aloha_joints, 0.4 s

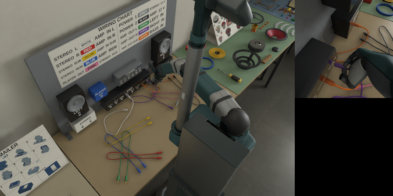R joints -72 84 51 24 86, 249 682 40, -50 41 -76, 84 0 -54, 0, tips 15 39 104, 19 54 107, 7 45 63. Torso joints 803. Base. Camera -591 -164 1326, 44 46 -77, 72 -70 0
[-1.252, 1.472, 0.898, 0.418, 1.496, 0.00, 0.015, 0.039, 0.104, 0.019, 0.054, 0.107, 0.007, 0.045, 0.063, 0.803, 0.000, 0.000, 0.000]

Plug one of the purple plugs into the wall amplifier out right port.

[-1.254, 1.515, 0.798, 0.467, 1.488, 0.00, 0.020, 0.055, 0.094, 0.023, 0.036, 0.094, 0.007, 0.045, 0.062, 0.803, 0.000, 0.000, 0.001]
